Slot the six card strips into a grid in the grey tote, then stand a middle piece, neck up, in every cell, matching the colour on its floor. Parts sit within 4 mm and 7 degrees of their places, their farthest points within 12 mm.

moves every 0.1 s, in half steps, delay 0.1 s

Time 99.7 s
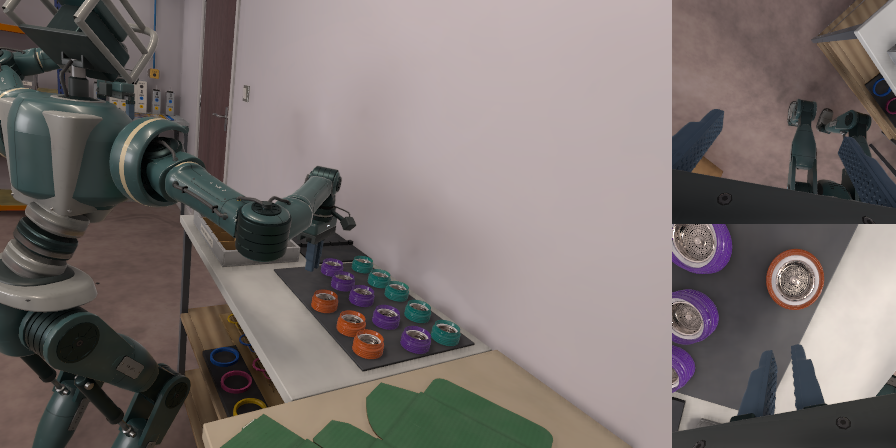C517 R502602487500600500458500409015e473558417 L332549596500600500590500455110e264518572

R525518464e483514486
R515518480
R506512492
hold
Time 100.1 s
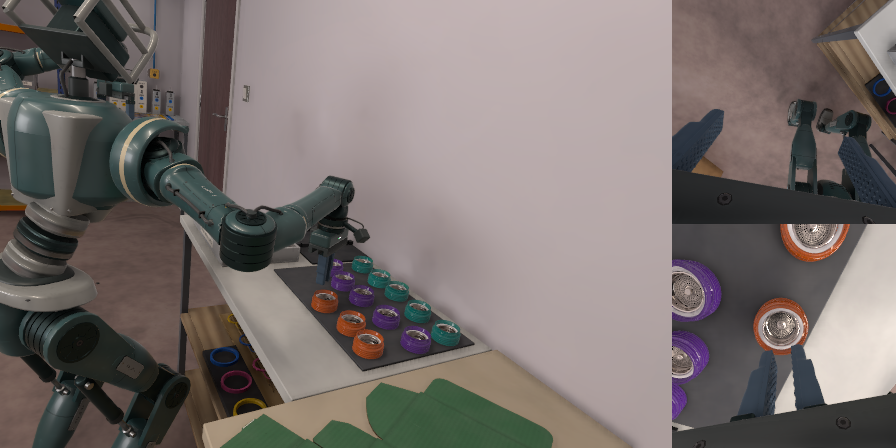C517 R507605481500600500458500409015e470560415 L332549596500600500589500455110e264518572

hold
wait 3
R500500503
hold
hold
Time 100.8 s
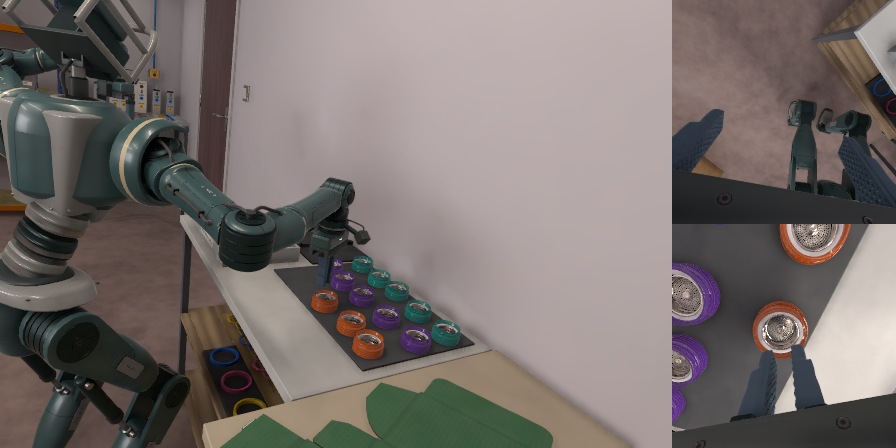C517 R507605481500600500458500409015e471560415 L332549596500600500589500455110e264518572

hold
R507514496
R513530494
R513536494
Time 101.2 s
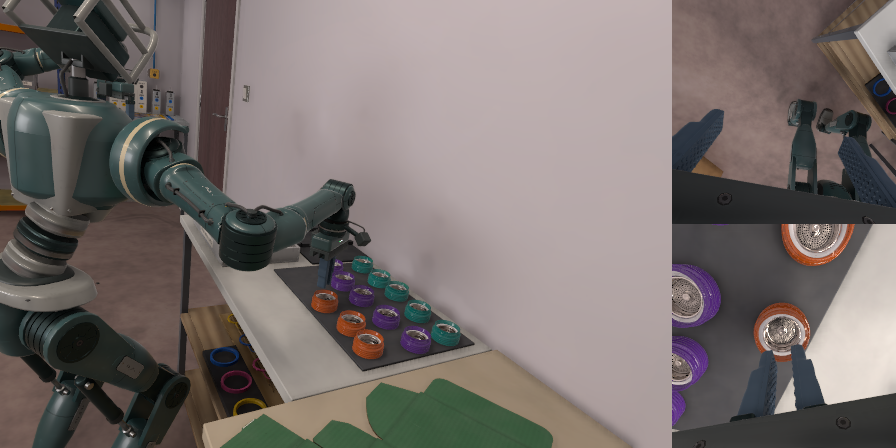C517 R508608480500600500458500409015e471560415 L332549596500600500589500455110e264518572

R509530495
R503526497
R502522499500500500518
R500514500
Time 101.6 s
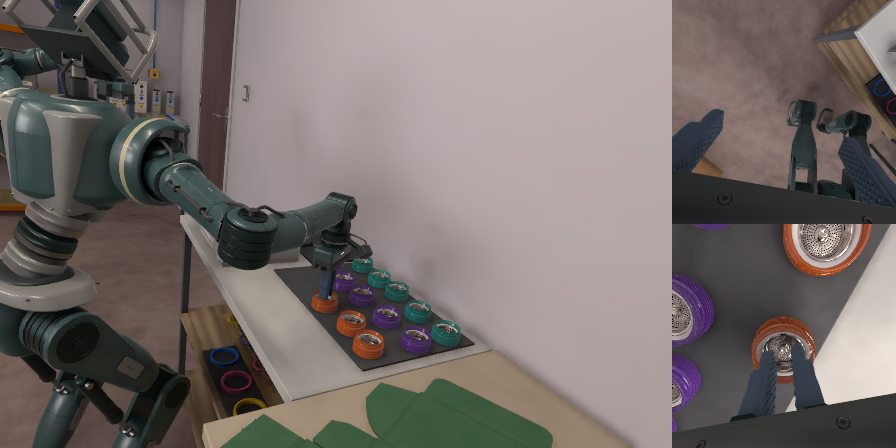C517 R509614480500600500458500409019e471559415 L332549596500600500589500455110e264518572

R500506500
hold
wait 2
R500504500500502500500
hold
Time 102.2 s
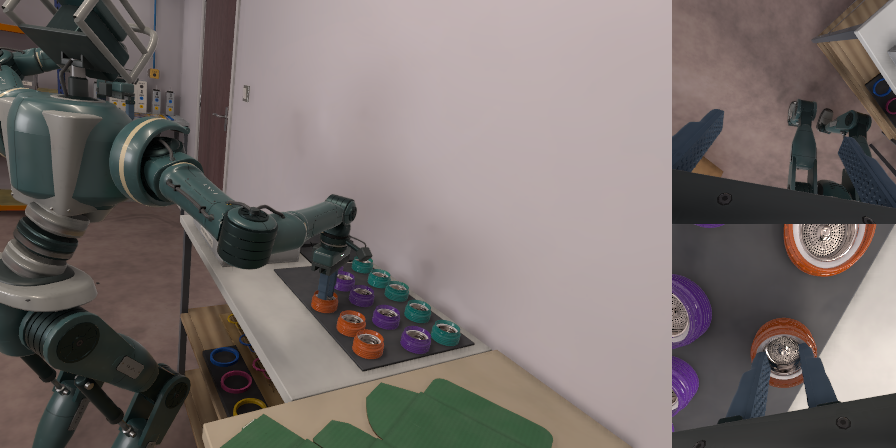C517 R509614480500600500458500409028e471559415 L332549596500600500589500455110e264518572

hold
R500480500e500510503
R498452501
R489422512
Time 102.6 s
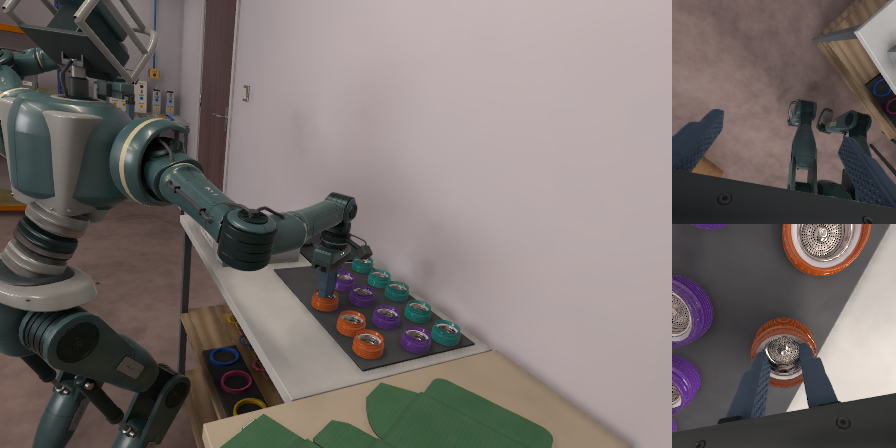C517 R509610480500600500458500409028e471560415 L332549596500600500590500455110e264518572

R475414526
R453440550
R432472569
R423492579
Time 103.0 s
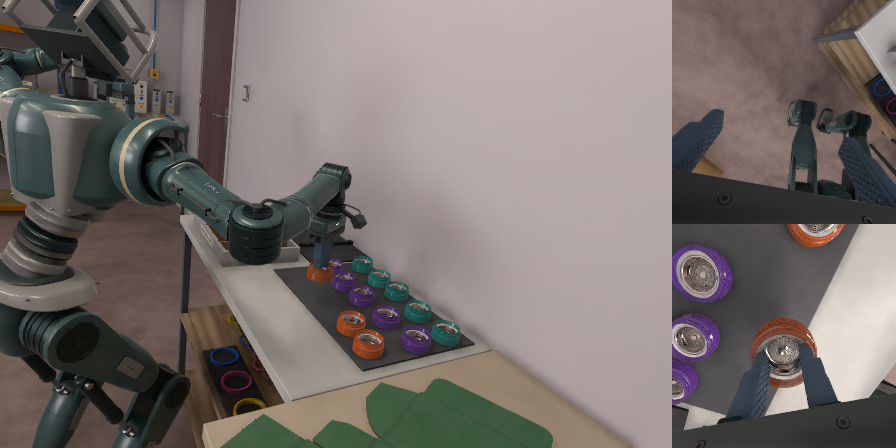C517 R500598489500600500458500409028e475557419 L332549596500600500590500455110e264518572

R420498582
R419502580
R419502580
R421500581
